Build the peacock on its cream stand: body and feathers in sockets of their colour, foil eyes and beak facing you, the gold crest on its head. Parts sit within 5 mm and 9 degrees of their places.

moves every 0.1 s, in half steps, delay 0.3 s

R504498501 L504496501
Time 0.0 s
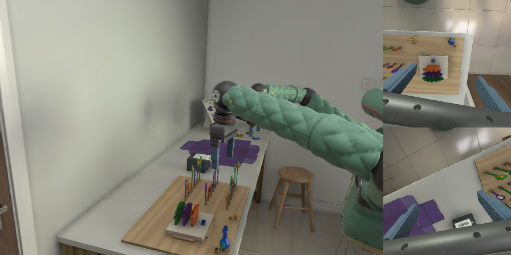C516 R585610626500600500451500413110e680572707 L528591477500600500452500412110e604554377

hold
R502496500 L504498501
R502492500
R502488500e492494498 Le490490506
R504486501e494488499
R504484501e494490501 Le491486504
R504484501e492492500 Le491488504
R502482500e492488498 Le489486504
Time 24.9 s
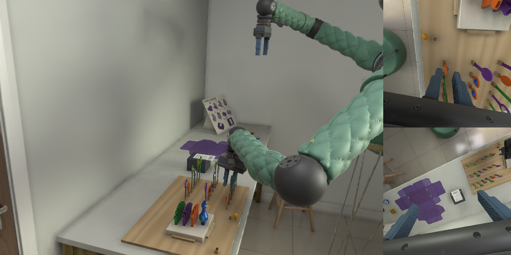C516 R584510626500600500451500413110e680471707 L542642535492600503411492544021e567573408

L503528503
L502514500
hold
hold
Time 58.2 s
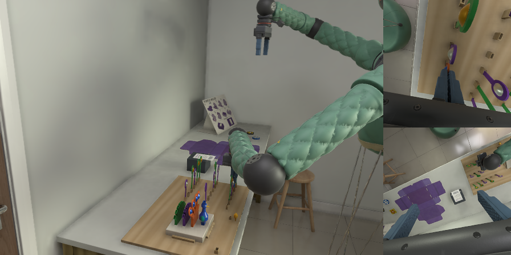C516 R585510626500600500451500413110e680471707 L553653570499600500405499530002e556586445

L482428498498500501500
L464428489491500504500
L445432479483500504500
L447446456476500507500
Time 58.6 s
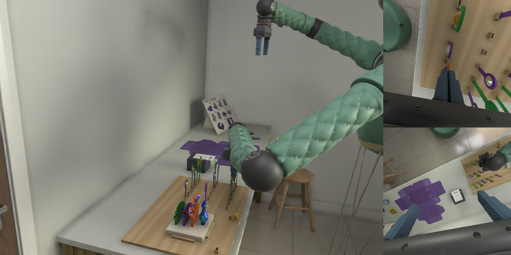C516 R585510626500600500451500413110e680471707 L552645570498600500405499530002e554583444

L450460433469500509500
L456474409465500510500
L449482395463500510500e480444481
L445492396463500510500e468416486
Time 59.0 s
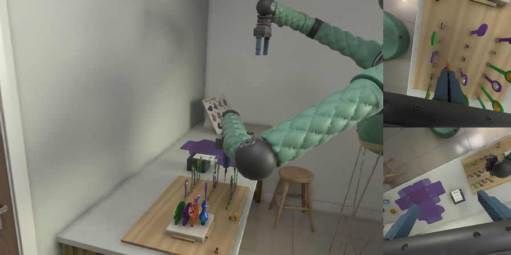C516 R585510626500600500451500413110e680471707 L541632564495599487405499531002e549575445

L432498397462498512500e462398497
L430504405464498512500e470416505
L434508414469500509500e480440507
L448512432478500507500e486456507
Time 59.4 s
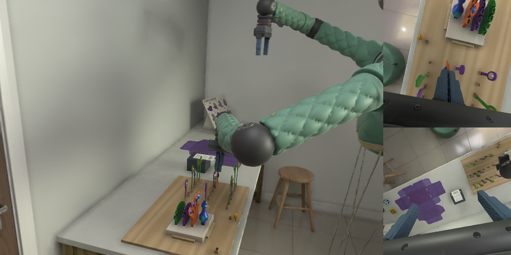C516 R585510626500600500451500413110e680471707 L530630543488591462405500531002e545562440

L460512445486500505500e493476502
L477510466e498494500
L491510479
hold
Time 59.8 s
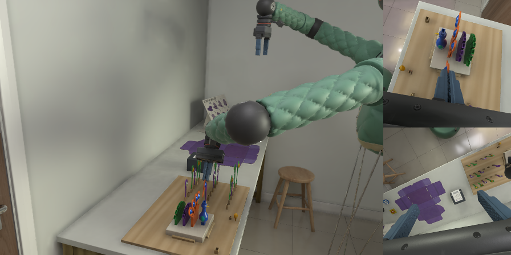C516 R585510626500600500451500413110e680471707 L516633526483581444405500530002e541547438

L502500499
hold
hold
hold
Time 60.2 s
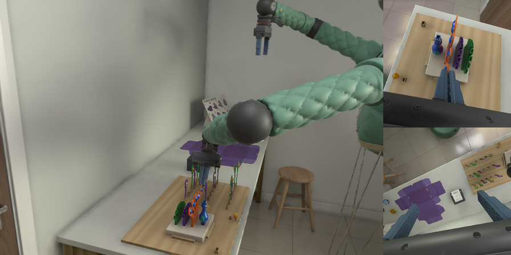C516 R585510626500600500451500413110e680471707 L514635522482581444405500530002e541546436

hold
L504496501
L503496503
L503496503
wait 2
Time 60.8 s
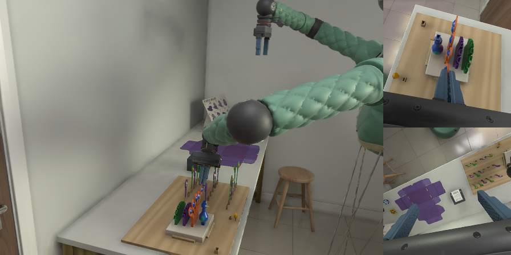C516 R585510626500600500451500413110e680471707 L514635523482581444405500530002e541546436

L501500496
L499506494
L500510492
L500510492
L499514487
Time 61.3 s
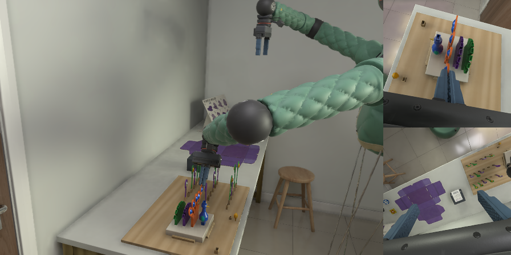C516 R585510626500600500451500413110e680471707 L514635522482581443405500530002e541546436

L499518485
L499516487
L500510492
L501504496
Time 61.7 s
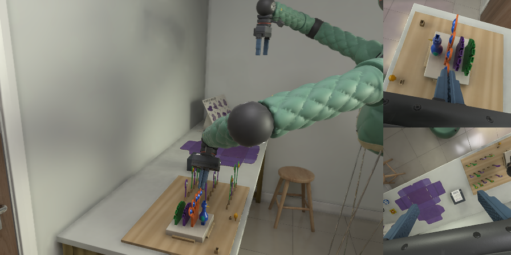C516 R585510626500600500451500413110e680471707 L513639520482581443405500530002e542547435

hold
hold
L502498499500500500517
hold
hold
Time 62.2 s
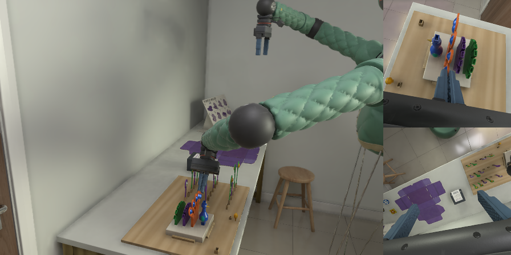C516 R585510626500600500451500413110e680471707 L513641519482580443405500530002e542548434

hold
hold
hold
L504488507
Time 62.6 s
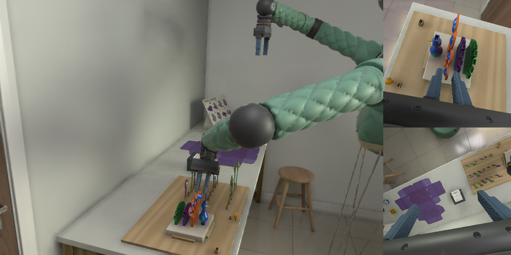C516 R585510626500600500451500413110e680471707 L513641518482580443405500530019e542548434

L506476516
L508468525502500499503
L512466528509500498500
L512470534518500494500
L513474540525500492500
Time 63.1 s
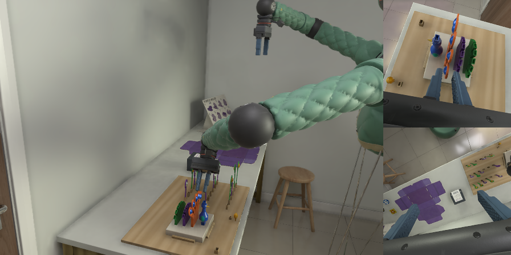C516 R585510626500600500451500413110e680471707 L513639520482581444405500530019e542548435

L514482544529500490500
L515486549531500489500e500500498
L516490553534500488500
L516496555536500488500
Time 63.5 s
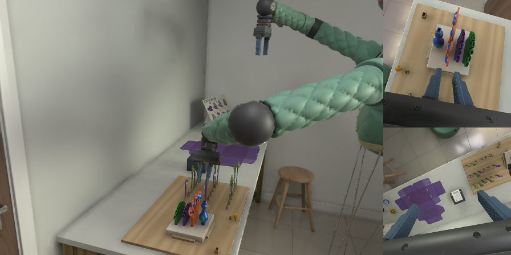C516 R585510626500600500451500413110e680471707 L515634527485587453405501530022e542546433

L515508551533498489500
L510518544531498491500
L510524535527500490500
L508524527525500492500
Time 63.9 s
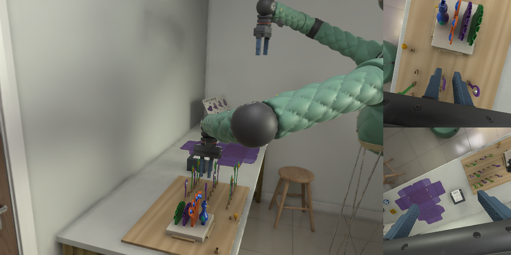C516 R585510626500600500451500413110e680471707 L518632537493596475405501531022e543547431

L508530518518500494500
L505536512511500498500
L504534507506500499500
L503522503
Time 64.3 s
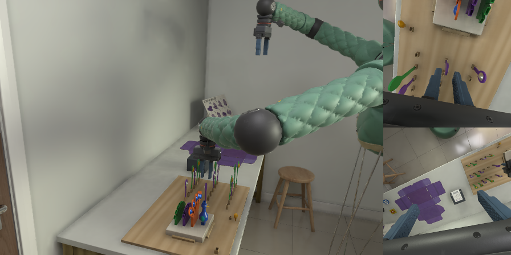C516 R585510626500600500451500413110e680471707 L519637545500600494405502530022e546551428

L504512501
L504504501
hold
hold
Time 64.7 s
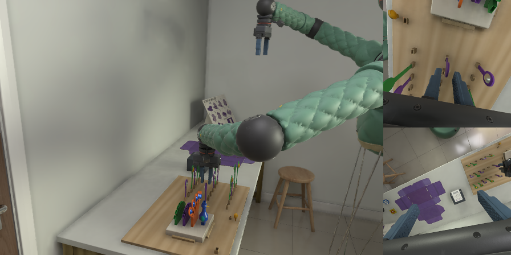C516 R585510626500600500451500413110e680471707 L519644546502600500405502530022e547554428

L502496500500500500478
hold
hold
hold
L504494501
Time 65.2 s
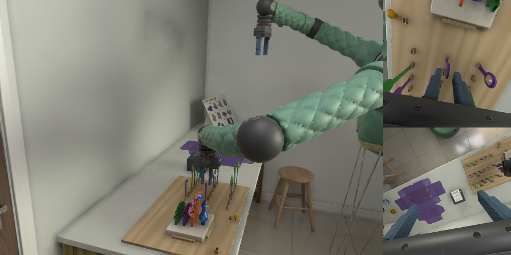C516 R585510626500600500451500413110e680471707 L520645546502600500405502530022e547555428

L504478501
L502460499e492484506
L499442494500494500500
L495432485502482499500
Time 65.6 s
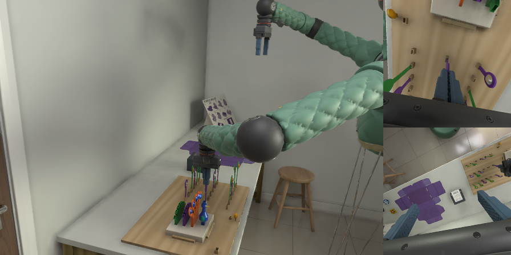C516 R585510626500600500451500413110e680471707 L520645546502600500405502530002e547555428

L487434468509460496500
L481442452514438493500
L475450441515424489500
L473456440516418485500e530482441
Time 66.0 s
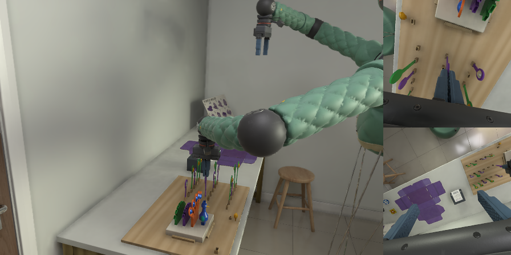C516 R585510626500600500451500413110e680471707 L519633544502600501402502522002e547550425

L473460440514416483500e530478443
L474464438513416479500e531478446
L474466438514418477500
L472470436512418474500
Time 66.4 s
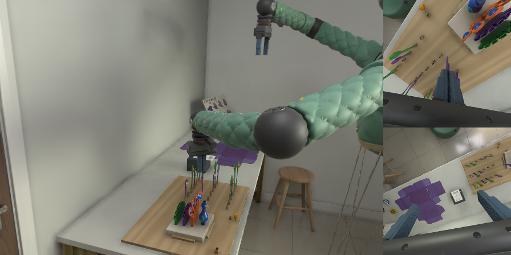C516 R585509625500600500451500413110e680471707 L513624532506599515406511468002e554545410

L475474434511420472500
L475478432510420467500
L474484430510422465500
L474490430509424463500
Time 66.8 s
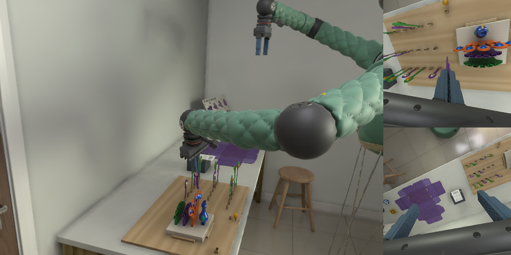C516 R585510626500600500451500413110e680471707 L507618519511595529443529423002e562540397

L476496428508426459500
L478500429508426457500e520486478
L478506429507428454500
L478510429505430452500
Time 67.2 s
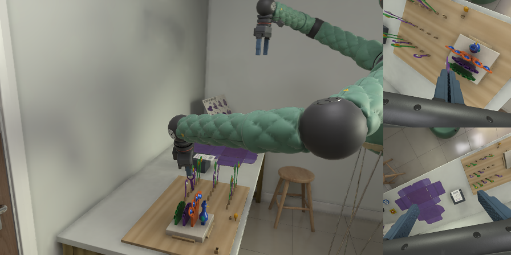C516 R585510626500600500451500413110e680471707 L501615504515589542503542409002e570535386

L478516427504430448500
L481522432502434447500
L483532434502438447500
L485538443503446453500
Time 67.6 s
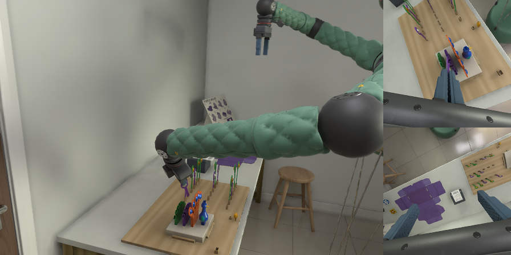C516 R585510626500600500451500413110e680471707 L495617489519581555560535428002e576532380

L489546458501460463500
L495550478500476475500
L501540496499488487500
L505522503
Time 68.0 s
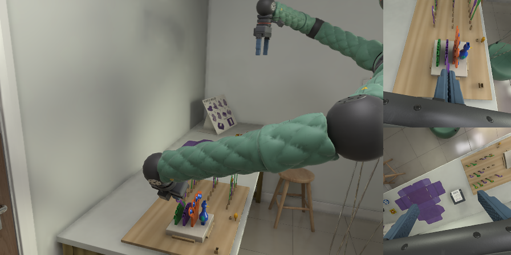C516 R585510626500600500451500413110e680471708 L491625476521573565592507462002e579532378

L505506505
hold
hold
hold
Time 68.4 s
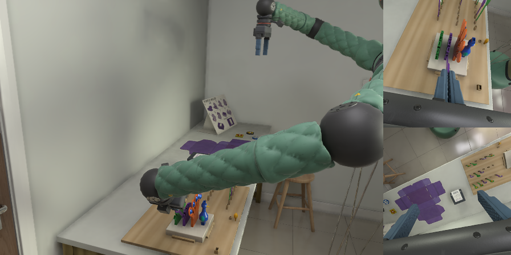C516 R584510626500600500451500413110e680471708 L491633475522571567595499469002e577536380

L505500505
L505504512
L505508514
L505508514
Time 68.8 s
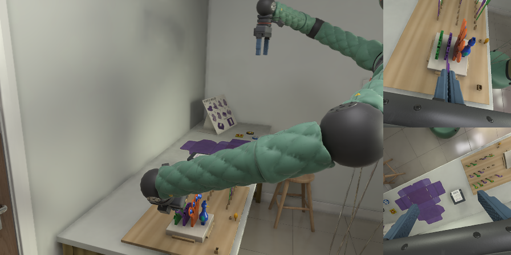C516 R585510626500600500451500413110e680471708 L491633475522571567595499469002e577536380

L506512516
L510514519
L509512514e483514519
L506508510
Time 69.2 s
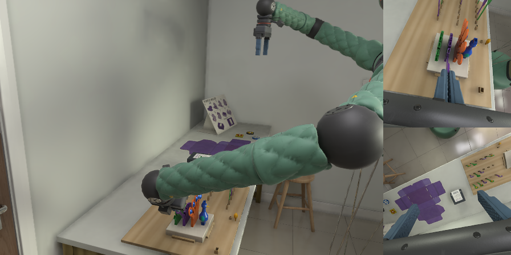C516 R585510626500600500451500413110e680471708 L491635477522571567595499469002e576538381

L504500507
hold
L503496503
hold
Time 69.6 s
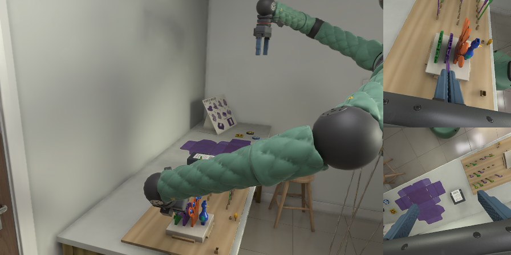C516 R585510626500600500451500413110e680471708 L492638480522571567595499469002e575539382

L504498501502500500517
hold
hold
L501496502
L500492498
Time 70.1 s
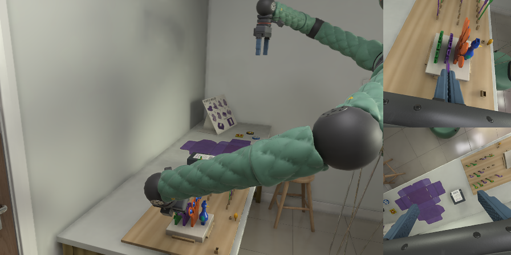C516 R585510626500600500451500413110e680471708 L492638480522571567595500469006e575539382

L498482489
L497470479
L494454480499506506500
L496442491499514514503
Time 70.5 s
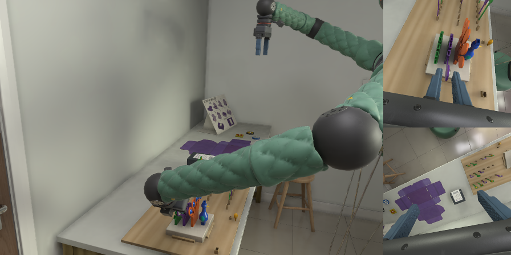C516 R585510626500600500451500413110e680471708 L492638480522571567595500469019e575539383

L499438512499528529500
L504442534499540539500
L505450555497552549500
L507462563496558552500
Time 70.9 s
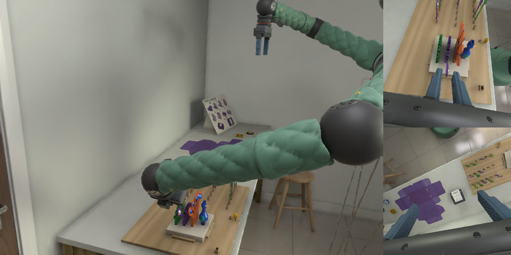C516 R585510626500600500451500413110e680471708 L491629477521573565593506463022e577535380

L508472570496566552500
L508484570496566550500e462516538
L508492572495568548500
L507496574493570546500
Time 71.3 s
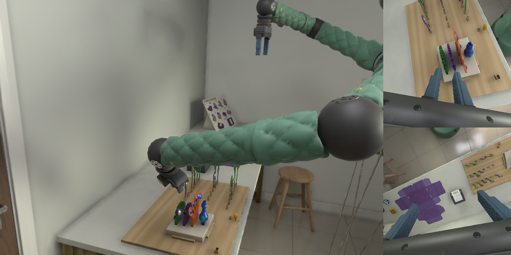C516 R585510626500600500451500413110e680471708 L492620488518581556565533432022e576533381

L508502572492570543500
L508506572492570541500
L508508572491574539500
L508510572489576536500e448526570
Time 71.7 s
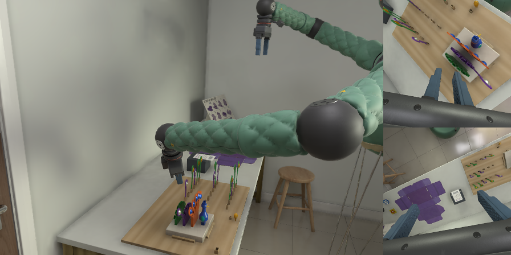C516 R585510626500600500451500413110e680471707 L493619503514588545511543411022e569536387

L508514570488574532500
L508516570489576530500
L510518570487578528500
L510518568486578525500
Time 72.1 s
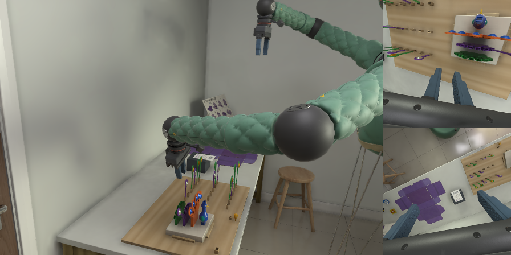C516 R585510626500600500451500413110e680471707 L493622518510594532453533418022e561541398

L511520566486578523500e453518585
L511522566485576521500
L511524564484578517500
L513528567482578514500
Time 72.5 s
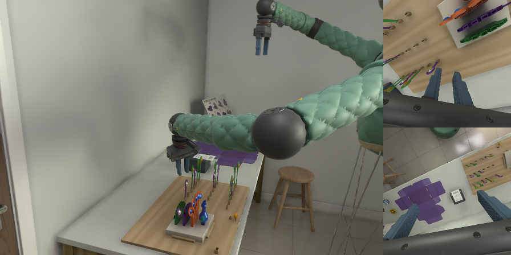C516 R585510626500600500451500413110e680471707 L495626532505598518411513456022e553546411

L512534562485568511500
L511542558488552507500
L509546541493534504500e479520569
L507546522495516503500e488520549
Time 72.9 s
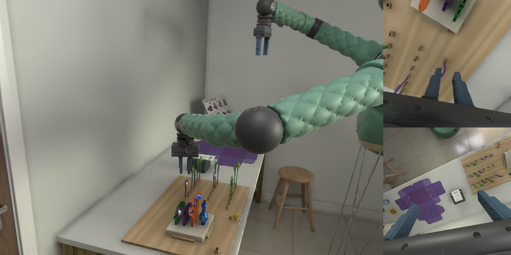C516 R585510626500600500451500413110e680471707 L497633546501600505400500510022e546548427

L504534509
L503522503
hold
hold
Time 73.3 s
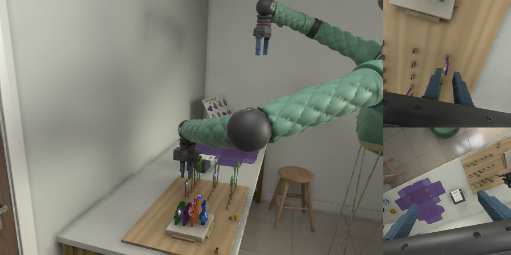C516 R585510626500600500451500413110e680471707 L498643553499600500405499531022e542552438

L502496500
hold
L502496500500500500478
hold
L504496501
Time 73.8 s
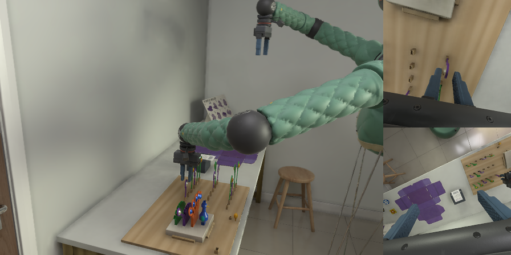C516 R585510626500600500451500413110e680471707 L498645553498600500405498530022e542554439

hold
hold
hold
L502494500
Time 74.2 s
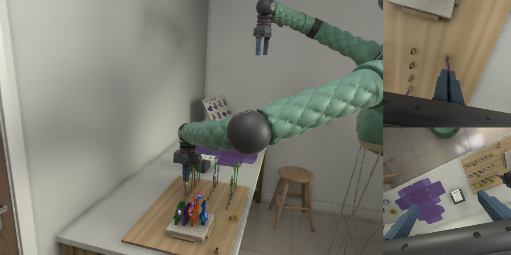C516 R585510626500600500451500413110e680471707 L498645553498600500405498530002e542554439

L502480500
L502462499
L504446493502500500500
L502442482504500499500
L502442457512500495500
L500442432520500493500
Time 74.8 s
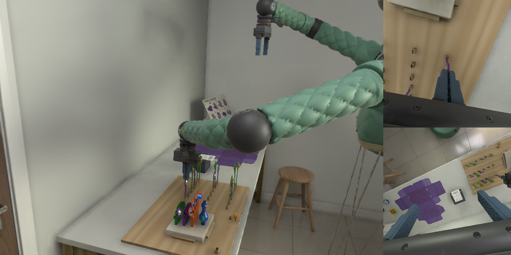C516 R585510626500600500451500413110e680471707 L498642553498600500405498530002e542552438

L499446411527500490500e537472406
L499450403529500489500
L499456403527500490500
L499462401527502490500
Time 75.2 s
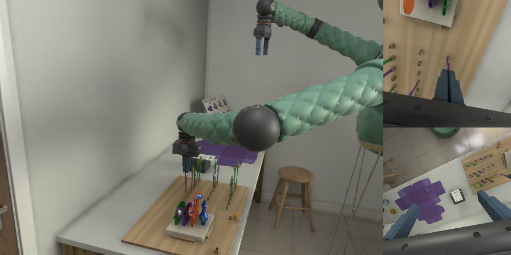C516 R585510626500600500452500413110e680471707 L497630545501600508405499530002e546547426

L495468402527502490500
L490472397527500490500
L491480393520500493500
L493488393512500495500
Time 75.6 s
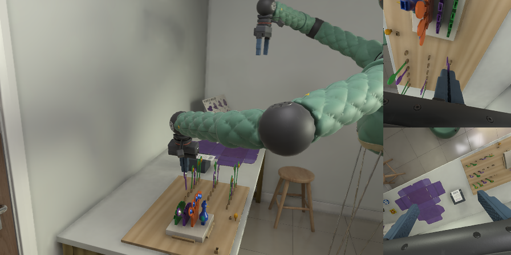C516 R585509625500600500451500413110e680471707 L497621525508596528405500531002e557541404

L494494396507500498500
L500504407e525482471
L503516429
L505528452
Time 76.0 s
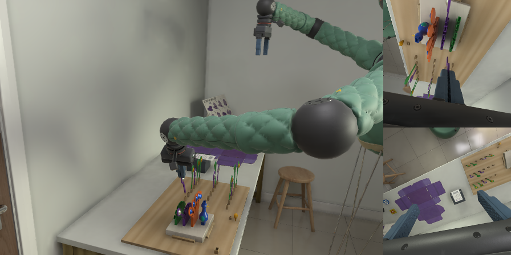C516 R585510626500600500451500413110e680471707 L494617503514590542405500531002e569535388

L508528477
L506520493
L504508501
hold
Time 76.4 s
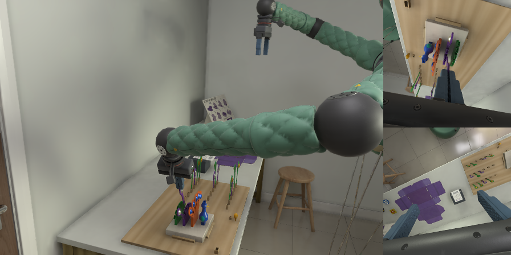C516 R585510626500600500451500413110e680471708 L494621487514589543405500531002e575532381

hold
hold
hold
L503502505
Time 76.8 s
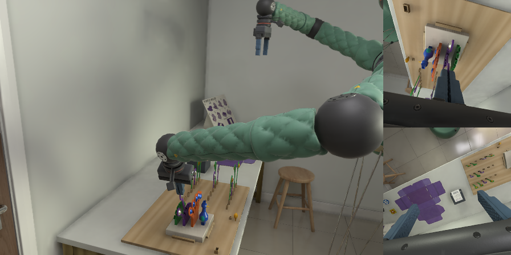C516 R584510626500600500451500413110e680471707 L494624486514589543405500531002e575532381

L504508507
L506510510
L504510507
L506516510
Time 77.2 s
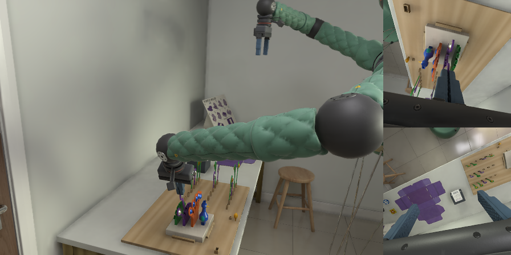C516 R585510626500600500451500413110e680471707 L494624486514589543405500531002e575533381

L506520510
L508516510
L506510508
L505504505
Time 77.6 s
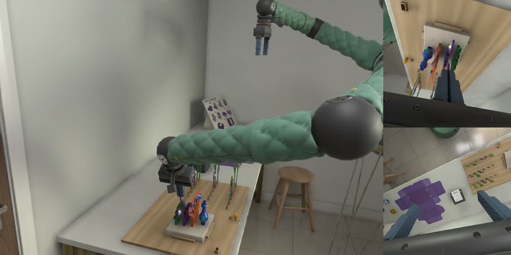C516 R585510626500600500451500413110e680471707 L495628488514589543405500531002e574534382

hold
hold
L501496502500500500517
hold
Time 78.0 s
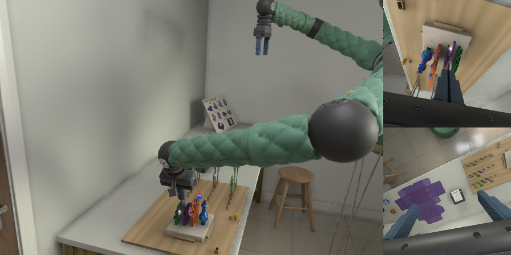C516 R585510626500600500451500413110e680471707 L495631489514589543405500531002e573535383

hold
hold
hold
L504496499
L503488497
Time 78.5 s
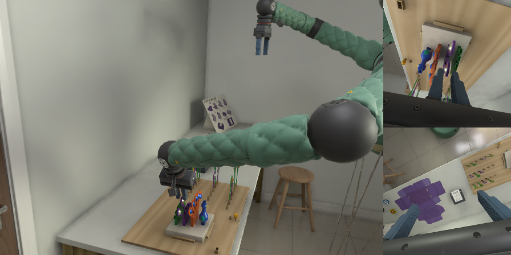C516 R585510626500600500451500413110e680471707 L495631490514589543405501531019e573536384

L500474490
L504458493500500500503
L515448506
L531448532
